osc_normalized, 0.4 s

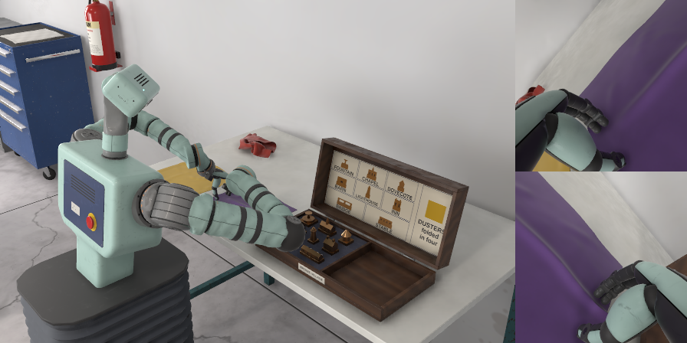R 500 -83 13, 0 0 -100, 100 -1 0, 36, tips 13 15 104, 18 64 105, 4 64 105. L 505 136 12, 0 0 -100, -100 1 0, 36, tips 13 -15 104, 18 -64 105, 4 -64 105. Base. Camera -559 -1291 953, 59 68 -43, 75 -66 -3

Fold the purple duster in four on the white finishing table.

[0.000, 0.000, 0.000, 0.000, 0.000, 0.000, 0.42, 0.005, 0.092, -0.013, 0.000, -0.051, -0.010, -0.002, -0.033, -0.007, 0.000, 0.000, 0.000, 0.000, 0.000, 0.000, 0.56, 0.006, -0.126, -0.022, -0.001, 0.076, -0.011, 0.000, 0.037, -0.005, 0.000, 0.000, 0.000]
